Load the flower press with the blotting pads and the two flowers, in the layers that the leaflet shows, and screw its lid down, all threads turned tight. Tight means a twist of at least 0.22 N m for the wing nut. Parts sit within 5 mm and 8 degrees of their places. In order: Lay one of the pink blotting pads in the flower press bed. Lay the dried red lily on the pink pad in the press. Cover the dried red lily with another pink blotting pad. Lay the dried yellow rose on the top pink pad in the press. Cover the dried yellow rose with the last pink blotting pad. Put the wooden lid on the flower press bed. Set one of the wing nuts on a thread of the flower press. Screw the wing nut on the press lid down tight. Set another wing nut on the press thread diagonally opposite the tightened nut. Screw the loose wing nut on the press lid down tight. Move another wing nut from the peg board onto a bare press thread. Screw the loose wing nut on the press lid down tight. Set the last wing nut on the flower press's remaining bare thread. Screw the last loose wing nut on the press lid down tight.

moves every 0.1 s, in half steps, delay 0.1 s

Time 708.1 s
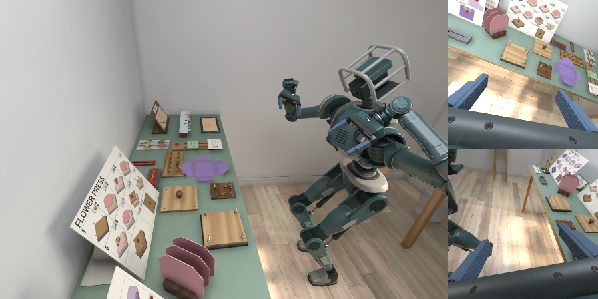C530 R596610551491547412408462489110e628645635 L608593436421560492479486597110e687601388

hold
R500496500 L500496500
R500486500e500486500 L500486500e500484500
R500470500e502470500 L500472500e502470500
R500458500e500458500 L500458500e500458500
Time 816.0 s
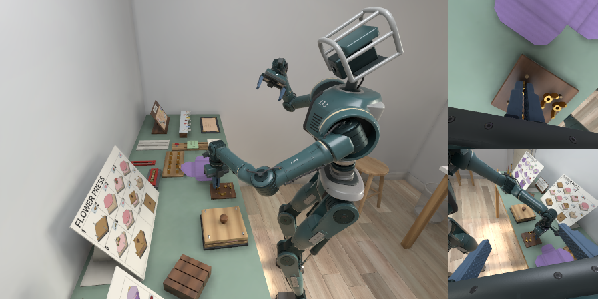C530 R560580530469547417409461513110e612615603 L503681478501600501589499545005e545623416

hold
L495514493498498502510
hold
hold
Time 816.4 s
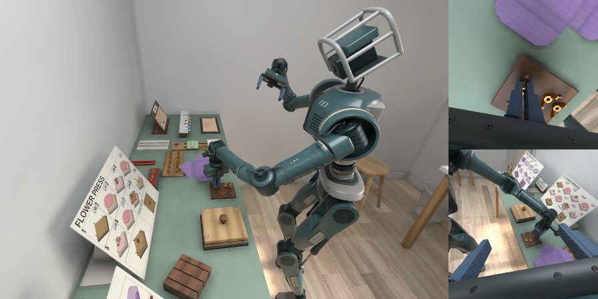C530 R560580530469547417409461513110e612615603 L502681478500600501589500546014e545623416

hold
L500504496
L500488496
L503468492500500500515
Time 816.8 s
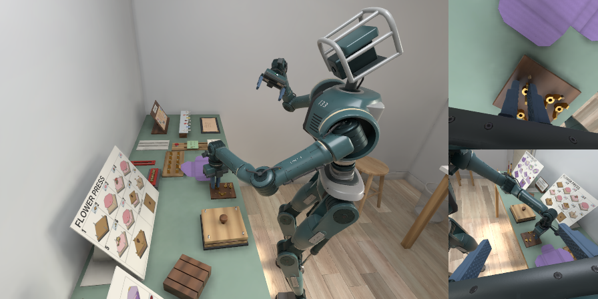C530 R560580530469547417409462513110e612615603 L502681477500600500589500546015e545623415

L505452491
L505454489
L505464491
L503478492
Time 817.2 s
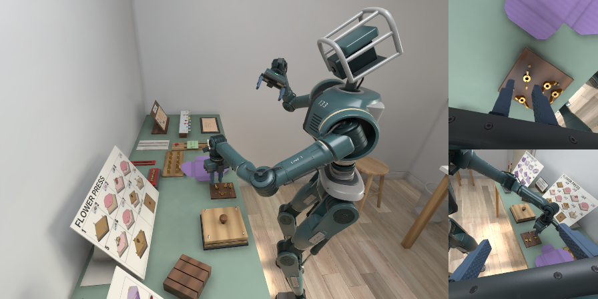C530 R560580530469547417409462513110e612615603 L503671475500600500589500546030e544620411

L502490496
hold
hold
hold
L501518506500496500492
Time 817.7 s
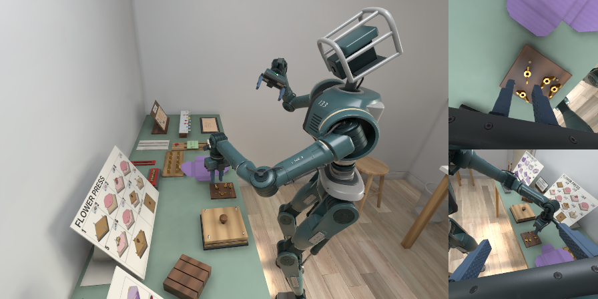C530 R560580530469547417409462513110e612615603 L503670475500600500589500546030e544620411

L503536510500492500500
L505546511500490500500
L503546508500492502500
L501542504
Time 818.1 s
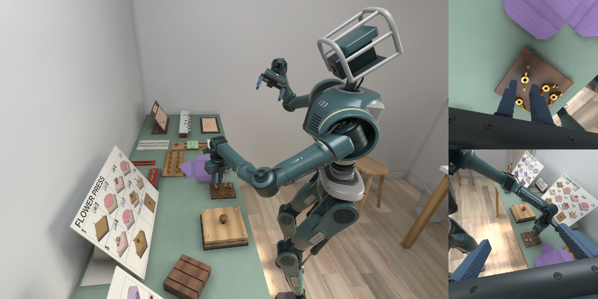C530 R560580530469547417409462513110e612615603 L504678476500600500586500551022e546623413

L500530502500498500500
L500516500
hold
hold
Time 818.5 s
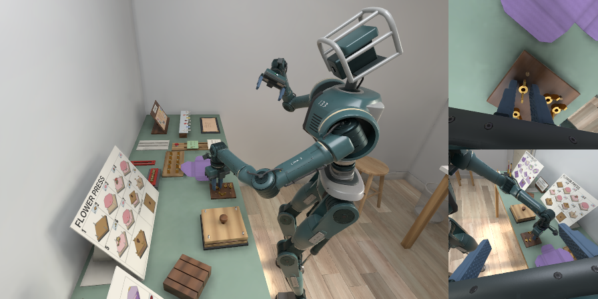C530 R560580530469547417409462513110e612615603 L504683477500600500585500552022e546624414

L500500500500500500478
hold
hold
hold
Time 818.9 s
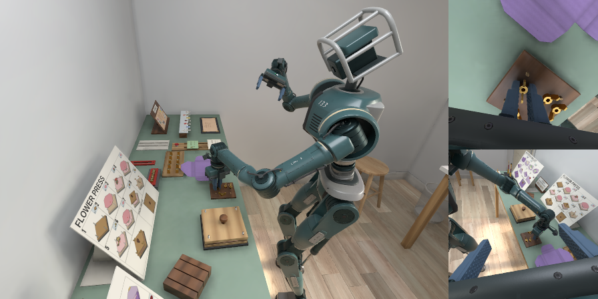C530 R560580530469547417409462513110e612615603 L504683477500600500585500552013e546624414

hold
hold
L500478500
L499456496e495490491
L494450471e497488473
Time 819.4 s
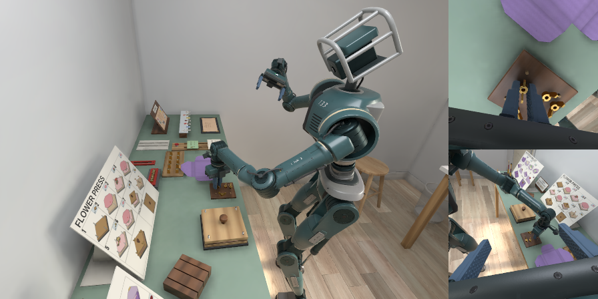C530 R560580530469547417409462513110e612615603 L504678477500600500585500552013e546623413

L489456444
L486464422
L485474411
L483478409
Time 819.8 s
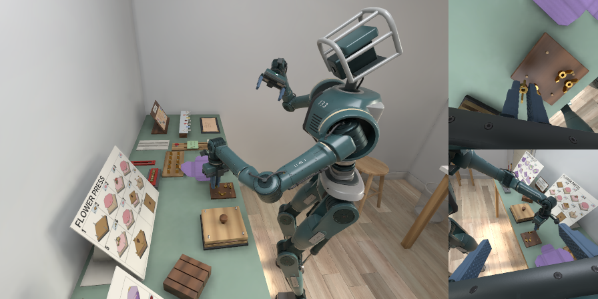C530 R560580530469547417409462513110e612615603 L501670461500600500585500552013e547619401

L483478409
L483476409
L485476409
L486478418
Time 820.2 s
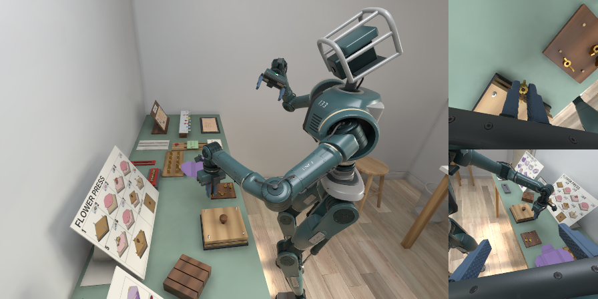C530 R560580530469547417409462513110e612615603 L497665441500600500585500552013e551614387

L487484428
L490498448
L494510471
L498510488
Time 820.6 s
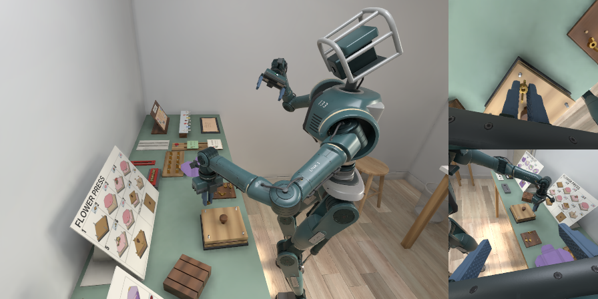C530 R560580530469547417409462513110e612615603 L495664429500600500585500552013e554612381

hold
hold
hold
L493514505
L489526511
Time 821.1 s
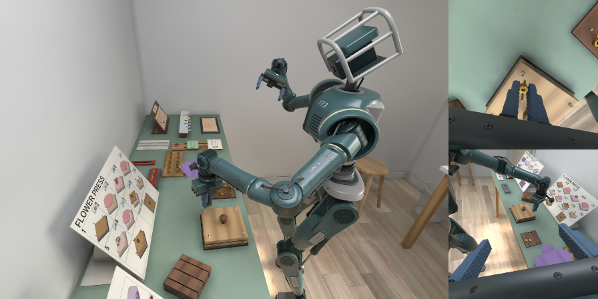C530 R560580530469547417409462513110e612615603 L495666429500600500585500552013e554612382

L491530509
L498526502
L500520500
L500514502
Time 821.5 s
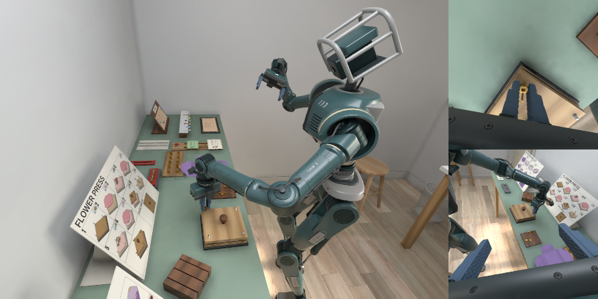C530 R560580530469547417409462513110e612615603 L493672430500600500585500552013e553614384

hold
hold
hold
L500504500
L500508500500508500500
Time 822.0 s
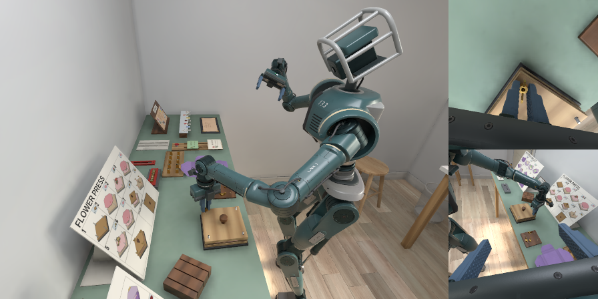C530 R560580530469547417409462513110e612615603 L493672430500600500585500552013e553615384

L500508500500546500500
L500502500500586500500
L500500500500604500500
L500500500500608498500
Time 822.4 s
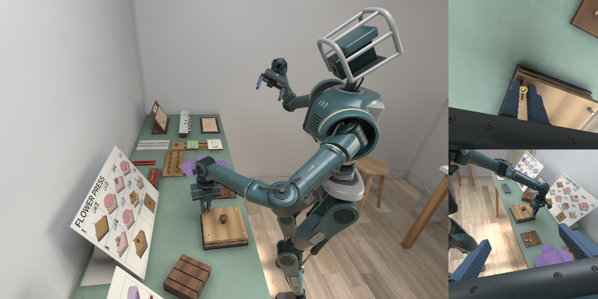C530 R560580530469547417409462513110e612615603 L493674430500600500599500511013e553613384

L500500500500606498500
L500500500500600498500
L500500500500562500500
L500500500500520500500
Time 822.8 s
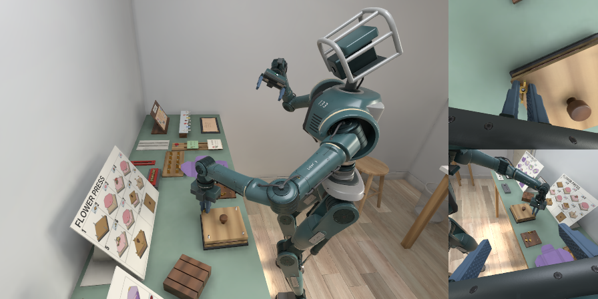C530 R560580530469547417409462513110e612615603 L493674430500600500580500440013e552611383

L498500500500504500500
hold
hold
L500500500500500500523
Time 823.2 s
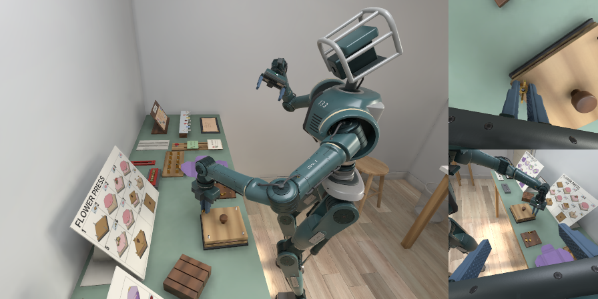C530 R560580530469547417409462513110e612615603 L493674430500600500578500437013e552611383

hold
hold
hold
hold
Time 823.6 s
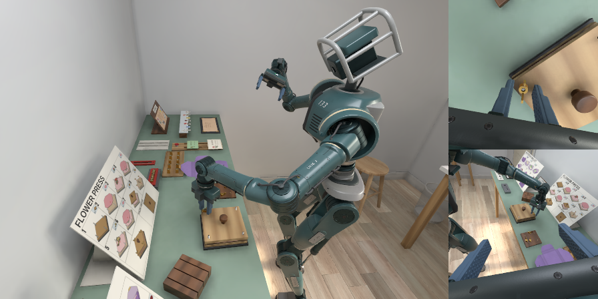C530 R560580530469547417409462513110e612615603 L493674430500600500578500437036e552611383

hold
L498498502
L496490503
L492484503500498500500
L475488489500492500500
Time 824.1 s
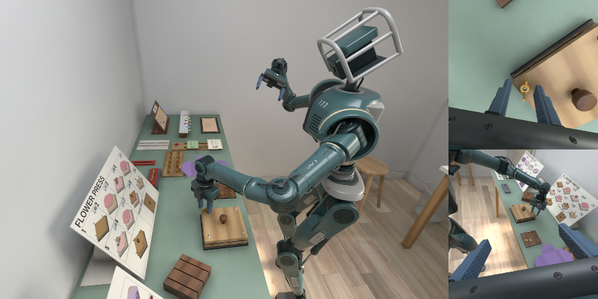C530 R560580530469547417409462513110e612615603 L492672431500600500578500437036e551610384

L461496477500486500500
L459500491500482500500
L466502518500482500500
L481500540500482502500
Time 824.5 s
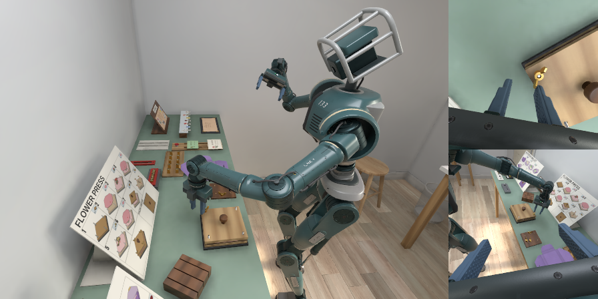C530 R560580530469547417409461513110e612615603 L484671429500600500585500447037e548610389

L501500553500482502500
L524500547500482500500e503516510
L540500535500482500500
L542502501500482500500
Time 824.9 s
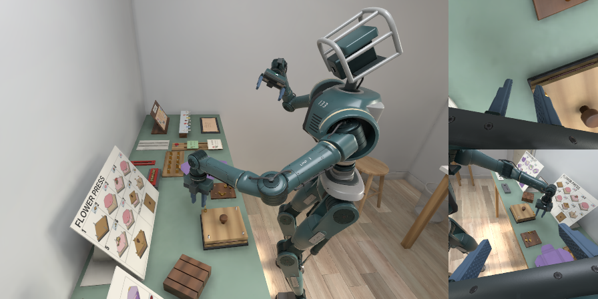C530 R560580530469547417409462513110e612615603 L488671439500600500591500460036e547612392

L536502472500482500500
L518502452500482500500
L497500441500482500500
L475500444500482500500
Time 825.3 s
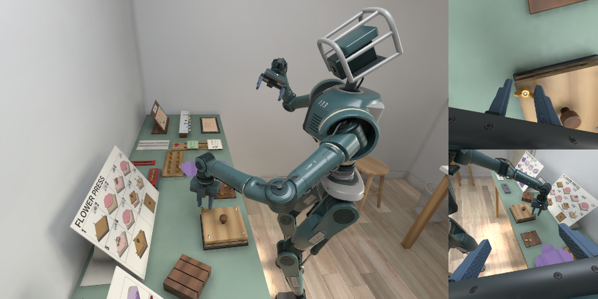C530 R560580530469547417409462513110e612615603 L493671432500600500596501471036e551612386

L461500457500482500500
L459500491500482500500
L463500522500482500500
L476500543500482500500
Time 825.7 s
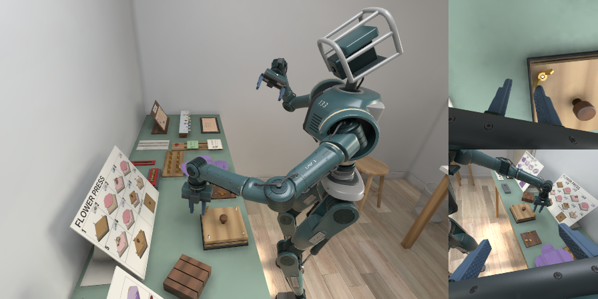C530 R560580530469547417409462513110e612615603 L484672427500600500599500487037e549611389

L495500554500482502500
L518500551500482502500
L534500535500482500500
L540500501500482500500
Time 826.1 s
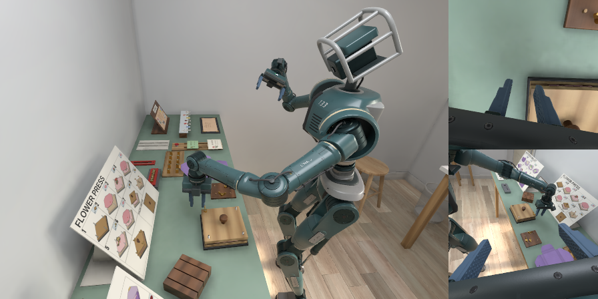C530 R560580530469547417409462513110e612615603 L487672436500600500600500500035e548613392

L538500472500482500500
L525502447500482500500
L508502438500482500500
L487502444500482498500
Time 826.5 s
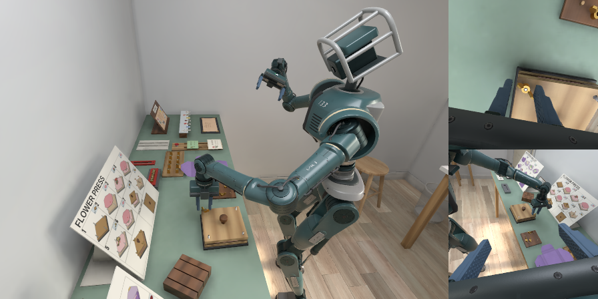C530 R560580530469547417409462513110e612615603 L492672427499600500599501515036e553613383

L470500464500482500500
L460500495498482500500
L459500519498482500500
L470500543500482502500
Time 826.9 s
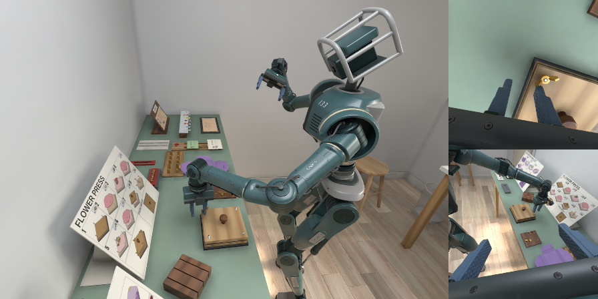C530 R560580530469547417409462513110e612615603 L485672425500600500596500528036e550612388

L489500555500482502500
L512500548500484500500
L533500526500482500500
L544500500502482500500
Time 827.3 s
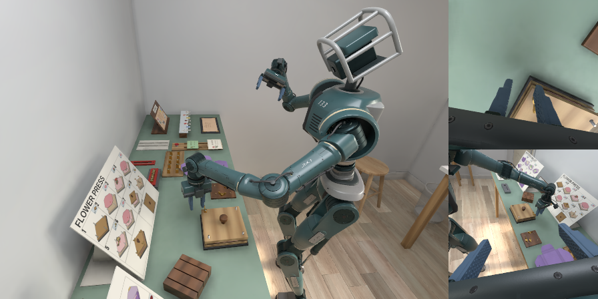C530 R559580530469547417409462513110e612615603 L486672433500600500591500541035e549614391

L546500473502482500500
L535500450500482500500
L519502442498482498500
L494500451500482498500
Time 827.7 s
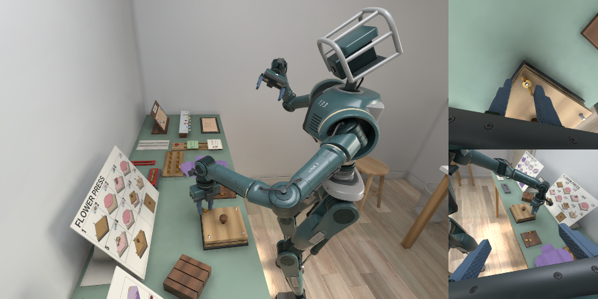C530 R560580530469547417409462513110e612615603 L494672425500600500584500554036e555613381

L472500468500482500500
L456500495500482500500
L453500518500482500500
L464500542500482502500
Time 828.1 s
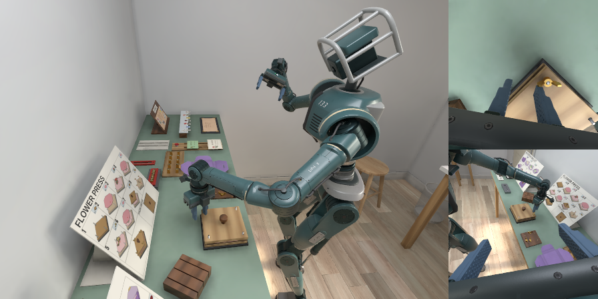C530 R560580530469547417409462513110e612615603 L486672423501600500576499565036e551613386

L482500550500482502500
L511502542500482500500
L535500525500482500500e515516490
L548500502500482502500
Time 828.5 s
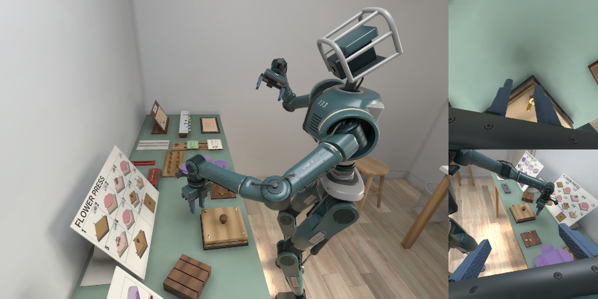C530 R560580530469547417409462513110e612615603 L487672431500600500567500575035e550615390

L549502482500482502500
L530506488500476500500
L507508505500470498500
L497508510500466498500
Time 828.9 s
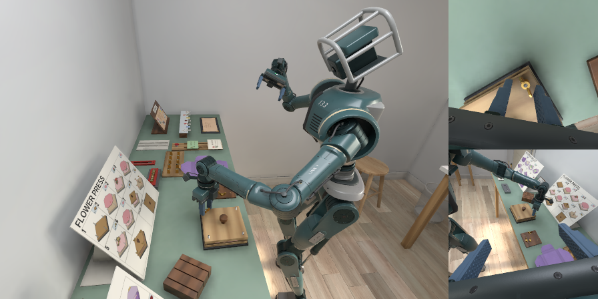C530 R560580530469547417409462513110e612615603 L494673430499600500551500586036e555617385

L498508504500468500500
L500506500500482500500
hold
hold
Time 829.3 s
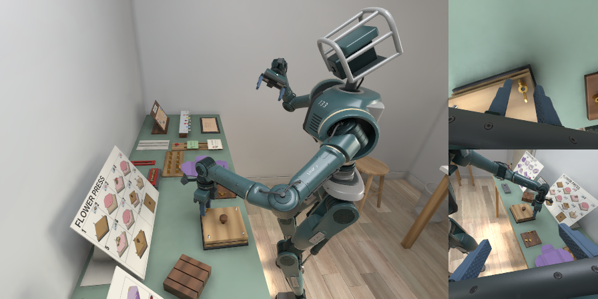C530 R560580530469547417409462513110e612615603 L493674430500600500538500593036e555618386

L500500500500500500464
hold
hold
hold
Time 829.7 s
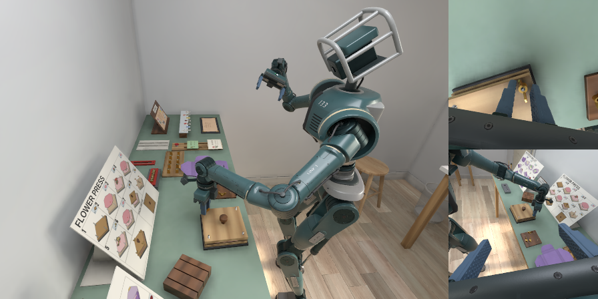C530 R560580530469547417409462513110e612615603 L493674430500600500538500593015e555618386

hold
hold
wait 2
L500500502500546500500
L500500502500590500500
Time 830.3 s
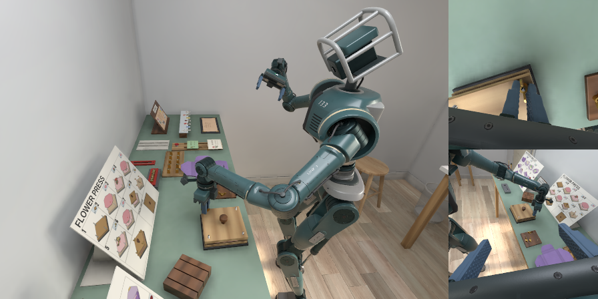C530 R560580530469547417409462513110e612615603 L493674430500600500542500591012e554617385

L500500502500606500500
L500498502500608498500
L500498502500606498500
L500498502500602498500
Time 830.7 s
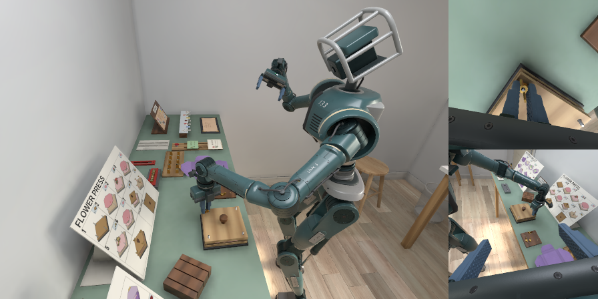C530 R560580530469547417409462513110e612615603 L493674430500600500591500542012e553615384

L500498502500584500500
L500498502502562500500
L500498502502540500500
L500498502500526500500
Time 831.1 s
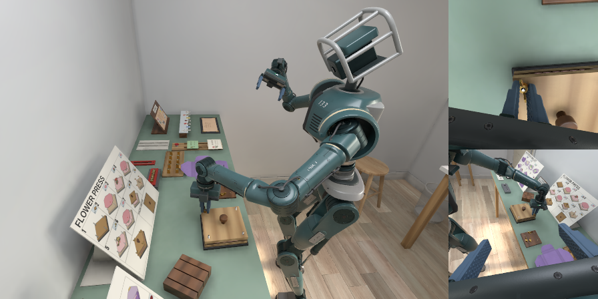C530 R560580530469547417409462513110e612615603 L493674430500600500598500478013e553612384

hold
hold
L500498502500504500510
L500498502500502500509
